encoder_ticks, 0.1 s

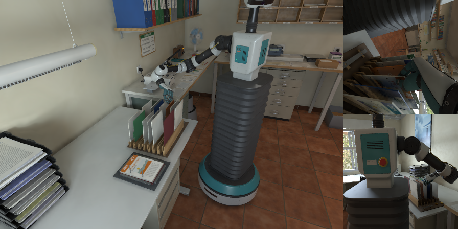R joints 9 52 90 104 -90 -125, 414 -360 224, 48 32 -82, -48 88 7, 0, tips 15 40 124, 18 53 125, 4 53 125, -12 53 122, -28 51 110. Torso joints 439. Base. Camera 1251 589 864, -58 -63 -51, -72 69 -4
2151,2643,3074,3228,1024,625,0,15,40,124,18,53,125,4,53,125,-12,53,122,-28,51,110,439,0,0,2048

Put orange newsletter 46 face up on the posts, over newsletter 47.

2153,2652,3084,3238,1024,635,0,20,74,106,20,36,117,5,44,121,-12,47,120,-28,51,110,439,0,0,2048
